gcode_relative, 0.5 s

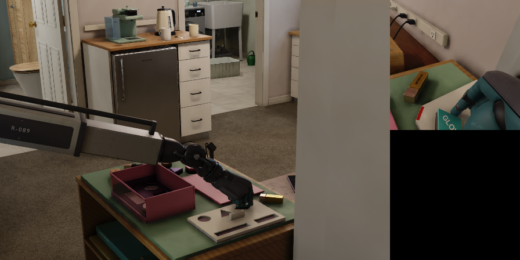R 754 -373 843, 43 16 -89, 37 -93 2, 14, tips 15 22 122, 15 71 123, 7 33 70, -7 29 65, -17 31 56. Base. Camera -358 -1411 1554, 63 71 -30, 74 -67 -3

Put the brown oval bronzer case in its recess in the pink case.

G91 G1 X0.5 Y-0.3 Z1.3 A0.0 B0.0 C0.0 S21.7
M100 (thumb) -0.1 -1.4 0.0
M100 (index) 0.0 4.1 0.1
M100 (middle) -0.1 1.6 11.6
M100 (ring) -0.8 1.7 8.5
M100 (little) -2.1 -0.4 8.3
